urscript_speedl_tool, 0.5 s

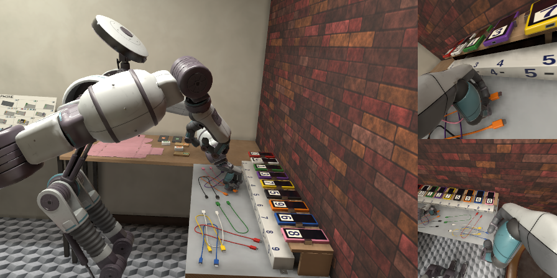R -5 290 878, -35 80 49, 90 42 -5, 9, tips 24 37 133, 26 79 135, 8 54 93. L 165 701 1498, 3 100 2, -71 3 -71, 0, tips 23 -48 134, 29 -64 135, 9 -54 82. Base. Camera 707, 2 28 96, 100 -6 0

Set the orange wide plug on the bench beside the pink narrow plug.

speedl(in_tool([0.000, 0.000, 0.000, 0.00, 0.00, 0.00]), a=5) # right
rq_move(235) # right
set_thumb([0.000, 0.000, 0.000]) # right
set_index([0.000, 0.000, 0.000]) # right
set_middle([0.000, 0.000, 0.000]) # right
speedl(in_tool([-0.034, -0.038, -0.094, 0.01, -0.01, -0.43]), a=5) # left
rq_move(255) # left
set_thumb([0.000, 0.007, 0.003]) # left
set_index([0.000, -0.006, 0.003]) # left
set_middle([0.000, 0.000, 0.008]) # left
set_base([0.000, 0.000, 0.000])
